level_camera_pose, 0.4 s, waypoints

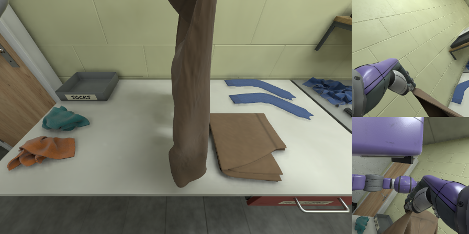R 28 -49 197, -63 64 44, -52 -76 37, 0, tips 15 37 125, 22 52 126, 3 52 126, -13 47 122. L 28 -49 537, 33 82 47, -47 58 -67, 0, tips 13 -44 123, 21 -47 125, 6 -52 127, -13 -47 122. Base. Head 0 45. Camera 1272, 0 71 71, 100 0 0
R507488299437564544448424537000t500500500i500500500m500500500r500500500 L507488384533582547453558433000t500500500i500500500m500500500r500500500 B500500500 E500500

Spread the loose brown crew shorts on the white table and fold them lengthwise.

R507488299437564544448423537000t506543475i496474486m501487492 Lt508465479i497521488m499515491r500499500 B492439499
